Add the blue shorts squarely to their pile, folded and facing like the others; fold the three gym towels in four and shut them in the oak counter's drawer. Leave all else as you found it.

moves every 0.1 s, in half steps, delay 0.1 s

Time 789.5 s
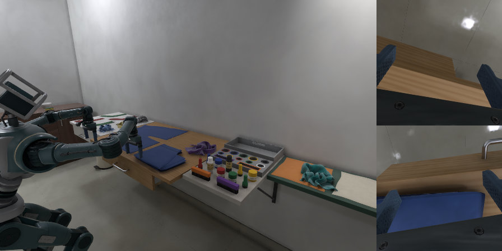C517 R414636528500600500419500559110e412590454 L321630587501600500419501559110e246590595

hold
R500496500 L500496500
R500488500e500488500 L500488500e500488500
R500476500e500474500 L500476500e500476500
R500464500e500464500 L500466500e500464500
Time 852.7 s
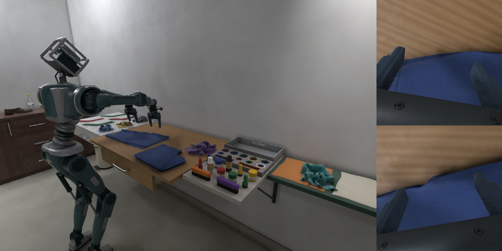C517 R426630662505600508585500448086e417557585 L373622683513597520583500444085e293551666

R471484490493512503500 L485464482491504507500
R483490493 L489478490493502503500
R494496497
hold
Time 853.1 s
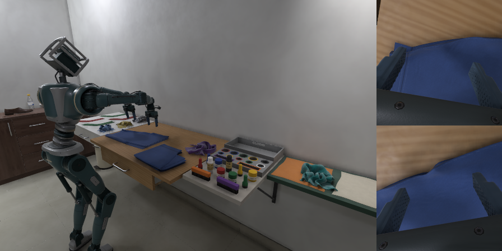C517 R421627660504600505581500442086e417555585 L371615680510598515581500442085e291547667

hold
L478516485
L454530471498500502500
L446536470
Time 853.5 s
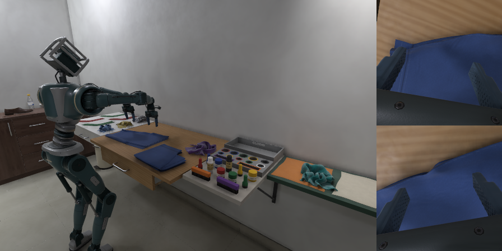C517 R421627660504600504581500442086e417555585 L367618678510598514581500441085e289547668

L449536472498500502500
L455536473498500502500
L459536476
L465536479498500502500
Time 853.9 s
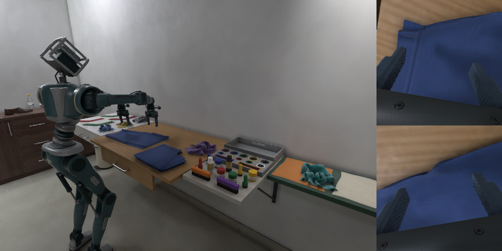C517 R421627660503600504582500442086e417555585 L357625672509599513581500441085e281548672

L470534481
L478534487498500502500
L485534490
L491536493
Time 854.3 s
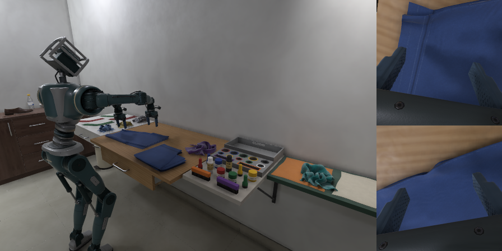C517 R421627660504600504582500442086e417555585 L351633669508599512581500441085e277552673

L495540495
L497542495
L497540495
L498530498e508512497
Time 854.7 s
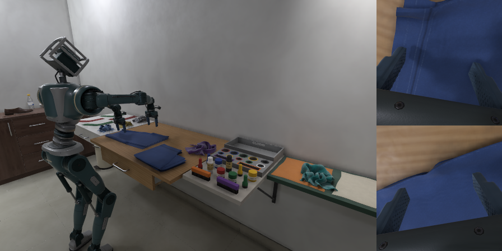C517 R421627660504600504582500442086e417555585 L350641668508599511581500442085e277556672

L498520500e504506499
L502510502e504504499
L503504505
L507500509
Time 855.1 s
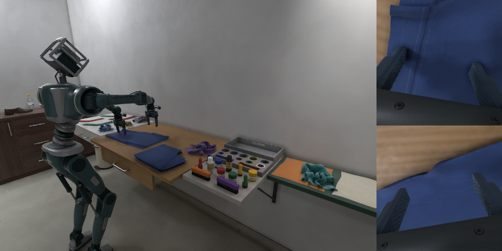C517 R421627660504600504582500442086e417555585 L350645668508599512581500442085e278558672

L508498513
L512498518
L515500520
L517500523
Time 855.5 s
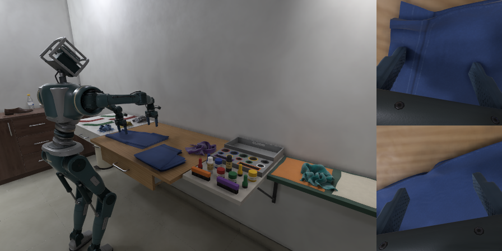C517 R421627660504600504582500442086e417555585 L352645671508599511581500442085e279559672

L519500523
L519500525
L520500527
L520500527
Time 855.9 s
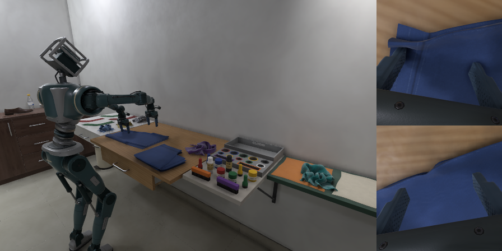C517 R421627660504600504582500442086e417555585 L356645675508599511581500441085e282560670

L519500525
L517500521
L517500521
L515500518
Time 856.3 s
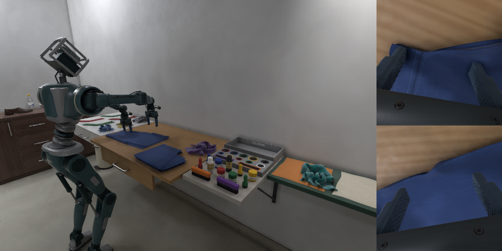C517 R421627660504600504582500442086e417555585 L360645681508599511581500442085e286562669

L512498516
L512490512
L513482506
L516468504
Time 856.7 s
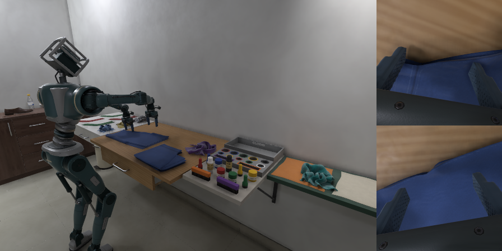C517 R421627660504600504582500442086e417555585 L363645684508599511581500442085e289562668

L516458502
L518450499
L516450498
L510468497
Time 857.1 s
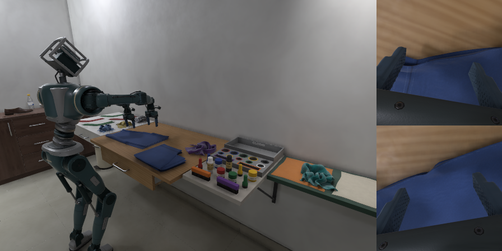C517 R421627660504600504582500442086e417555585 L367635684508599511581500441085e290558667

L504488499
hold
hold
R494502501500502502496 L503500464498500502497
R488502502498502502493 L507500428495500503493
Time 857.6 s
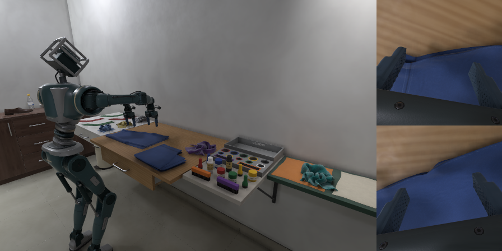C517 R421627660504600504582500442086e417555585 L367632684508599511581500441085e291556667

R486502502 L507500414
R486504502498500502497 L506500420498500502500
R486506502 L507502424495502503500
R488506502500502502497 L509502426495502503494e522494489
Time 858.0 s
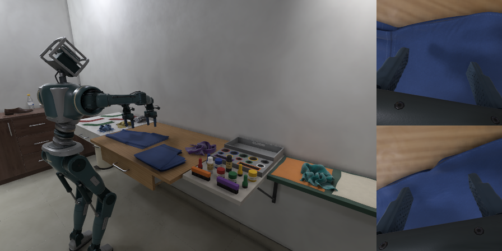C517 R418627661502600503581500441076e416555586 L369632668506599509581500441078e293555666

R488506500e495494505 L509500428495502503500e524492491
R488508500498502502497e495498507 L506498432495500503497
R488508502e493500509 L508500434495500503500
R488512500498502502497e495506505 L507502438495502503497
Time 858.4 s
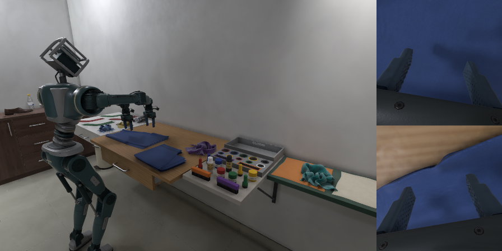C517 R415629661501600502580500440070e416555587 L370632652504600506580500440069e297554664

R490510501 L508500443
R490514499498502500497 L508502445496500501497
R488510500 L509498451495500503500
R488514500498500502496 L507500453495502503497
